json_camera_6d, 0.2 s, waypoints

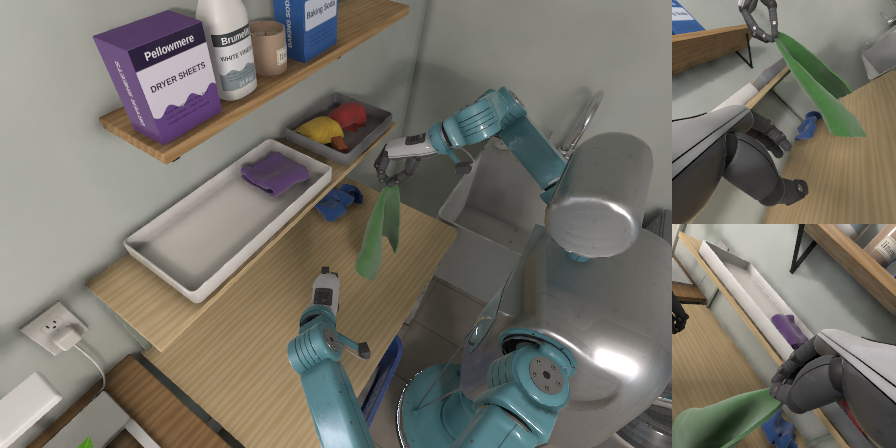R 121 -96 823, -22 63 75, -94 -34 0, 0, tips 18 44 122, 21 56 125, 4 55 123. L -15 160 806, -1 29 96, -5 96 -29, 42, tips 15 -18 124, 21 -75 126, 4 -76 125. Base. Camera 1787, 3 -66 -75
{"right": {"position": [0.121, -0.096, 0.823], "rotation": [-0.253, 0.701, -0.666, -0.941, -0.337, 0.003], "gripper": 0.000, "thumb": [0.018, 0.044, 0.122], "index": [0.021, 0.056, 0.125], "middle": [0.004, 0.055, 0.123]}, "left": {"position": [-0.015, 0.160, 0.806], "rotation": [0.999, 0.048, -0.008, -0.049, 0.957, -0.286], "gripper": 0.042, "thumb": [0.015, -0.018, 0.124], "index": [0.021, -0.075, 0.126], "middle": [0.004, -0.076, 0.125]}, "base": [0.000, 0.000, 0.000]}

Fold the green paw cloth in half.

{"right": {"position": [0.121, -0.096, 0.823], "rotation": [-0.253, 0.701, -0.667, -0.941, -0.338, 0.003], "gripper": 0.000, "thumb": [0.018, 0.055, 0.117], "index": [0.020, 0.045, 0.121], "middle": [0.005, 0.053, 0.122]}, "left": {"position": [-0.015, 0.160, 0.806], "rotation": [0.999, 0.048, -0.008, -0.049, 0.957, -0.286], "gripper": 0.043, "thumb": [0.015, -0.017, 0.124], "index": [0.021, -0.076, 0.126], "middle": [0.004, -0.076, 0.126]}, "base": [0.000, 0.000, 0.000]}
